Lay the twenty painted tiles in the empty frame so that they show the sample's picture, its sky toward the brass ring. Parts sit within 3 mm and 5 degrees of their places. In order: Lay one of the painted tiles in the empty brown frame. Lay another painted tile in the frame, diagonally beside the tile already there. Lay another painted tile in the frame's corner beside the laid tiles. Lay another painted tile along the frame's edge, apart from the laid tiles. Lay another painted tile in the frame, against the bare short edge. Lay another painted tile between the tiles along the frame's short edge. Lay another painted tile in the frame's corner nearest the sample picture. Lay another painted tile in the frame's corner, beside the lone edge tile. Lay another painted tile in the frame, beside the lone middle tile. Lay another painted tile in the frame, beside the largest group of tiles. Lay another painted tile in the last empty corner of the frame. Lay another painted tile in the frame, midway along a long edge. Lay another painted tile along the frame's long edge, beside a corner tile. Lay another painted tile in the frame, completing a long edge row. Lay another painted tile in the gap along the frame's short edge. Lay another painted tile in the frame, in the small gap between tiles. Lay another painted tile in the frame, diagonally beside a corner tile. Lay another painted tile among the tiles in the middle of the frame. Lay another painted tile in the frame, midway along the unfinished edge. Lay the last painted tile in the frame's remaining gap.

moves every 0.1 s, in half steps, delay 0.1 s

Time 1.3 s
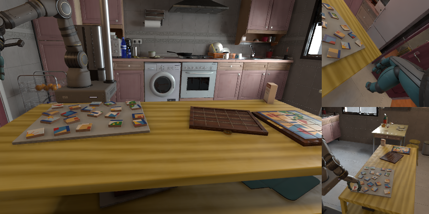C519 R350537410501600500539499408046t513511605i518570606m503570605e370456497

R491588509498482500500
R495564508500488500500
R496538506500492500500
hold
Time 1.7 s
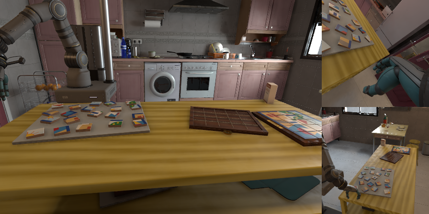C519 R349548411501600499546499411050t513508605i518571606m503571605e367459490

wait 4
R500498498
hold
hold
hold
B498504501
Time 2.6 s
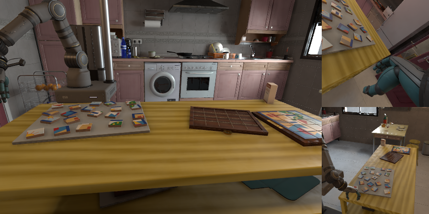C519 R350548411501600499546499411050t513508605i518571606m503571605e367459490

B491514504
R502498500 B483528508
B475540511
B471547513
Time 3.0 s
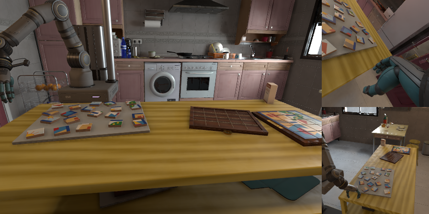C519 R361548417501600499548499412050t513508605i518571606m503571605e378459497

B470549514
B472545514
B477537511
B484526508
